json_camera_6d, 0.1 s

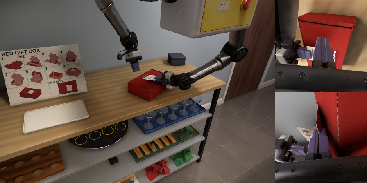R 123 -80 1158, -77 -15 62, 15 90 40, 0. L -9 -127 1092, 23 95 22, -58 -4 81, 0. Base. Camera 622, 2 -86 -52
{"right": {"position": [0.123, -0.080, 1.158], "rotation": [0.620, -0.400, 0.675, 0.149, 0.905, 0.400], "gripper": 0.000}, "left": {"position": [-0.009, -0.127, 1.092], "rotation": [-0.778, 0.318, -0.542, -0.582, -0.043, 0.812], "gripper": 0.000}, "base": [0.000, 0.000, 0.000]}

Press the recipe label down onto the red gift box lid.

{"right": {"position": [0.123, -0.081, 1.158], "rotation": [0.620, -0.400, 0.675, 0.150, 0.905, 0.398], "gripper": 0.000}, "left": {"position": [-0.004, -0.129, 1.100], "rotation": [-0.778, 0.318, -0.542, -0.583, -0.043, 0.812], "gripper": 0.001}, "base": [0.000, 0.000, 0.000]}
